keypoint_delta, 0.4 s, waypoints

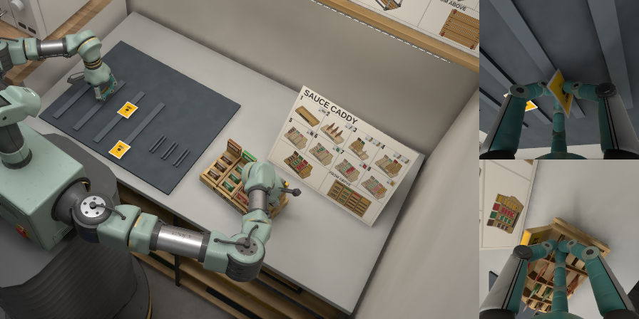R 240 1477 828, 33 90 27, -65 43 -63, 1, tips 0 -11 147, 6 3 146, -4 5 147. L -354 1540 1245, 13 99 -8, -84 15 52, 5, tips 0 15 141, 7 -4 138, -7 -4 138. Base. Camera 1575, 7 84 54, 100 -9 0

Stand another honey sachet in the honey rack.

R492511494515487513522487521t500512494i485492491m515488488 L488495507510500496501500501t500494501i497502501m503502501 B500500500
